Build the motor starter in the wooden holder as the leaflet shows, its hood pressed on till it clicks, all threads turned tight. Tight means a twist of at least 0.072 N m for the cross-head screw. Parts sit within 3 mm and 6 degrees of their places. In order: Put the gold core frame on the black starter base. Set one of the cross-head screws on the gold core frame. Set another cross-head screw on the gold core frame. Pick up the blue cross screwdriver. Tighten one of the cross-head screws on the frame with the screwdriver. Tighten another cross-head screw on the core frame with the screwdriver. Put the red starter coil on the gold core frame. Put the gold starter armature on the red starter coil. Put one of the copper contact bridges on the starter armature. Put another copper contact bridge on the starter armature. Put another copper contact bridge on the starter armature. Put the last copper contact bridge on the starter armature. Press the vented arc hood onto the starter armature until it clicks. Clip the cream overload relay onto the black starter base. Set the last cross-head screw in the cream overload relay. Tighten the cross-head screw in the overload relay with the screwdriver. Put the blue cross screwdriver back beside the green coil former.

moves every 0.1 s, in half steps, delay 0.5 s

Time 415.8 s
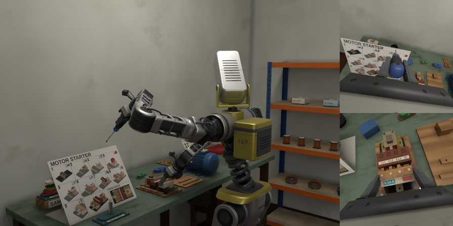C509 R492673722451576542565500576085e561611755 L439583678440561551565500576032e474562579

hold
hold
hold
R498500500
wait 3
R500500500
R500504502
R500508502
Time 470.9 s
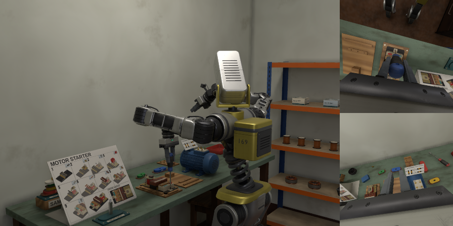C509 R533583788440561551565500576017e635568771 L500642716506599490415500447032e470571656

hold
L500498500500496500500
L500492500500484500500e498488494
L500490500500446500500e497484490
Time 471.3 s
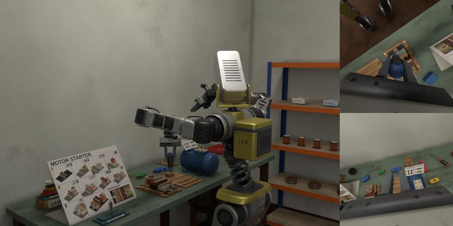C509 R533583788440561551565500576017e635568771 L500642716501599489400500498032e471573658

L502494498500406500500
L502500500500386500500
L502500502500382500500
L502500502500382500500
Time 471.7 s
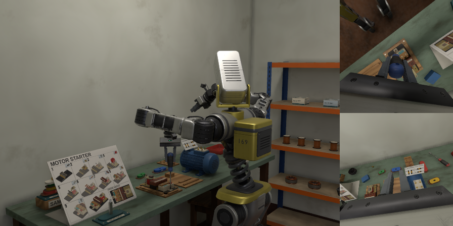C509 R533583788440561551565500576017e635568771 L500642716501599489400500493032e471572657

L502500502500382500500e495484486
L500500502500382500500
L500498502500384500500
L500498502500384500500
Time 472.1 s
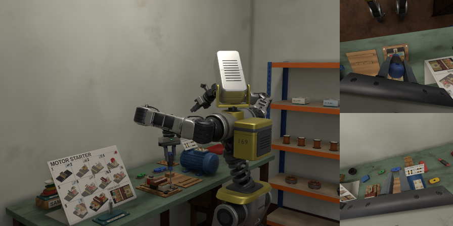C509 R533583788440561551565500576017e635568771 L500641716508599493432500426032e469570655

L500498502500382500500e503474492
L500500502498382500500
L498500502500382500500
L498500502500382500500
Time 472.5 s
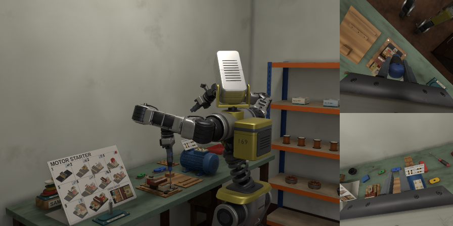C509 R533583788440561551565500576017e635568771 L500641716511599500501500400032e468567651

L498500500500382500500e517466511
L498498502498382500500
L498498500498382500500
L498500500500382500500
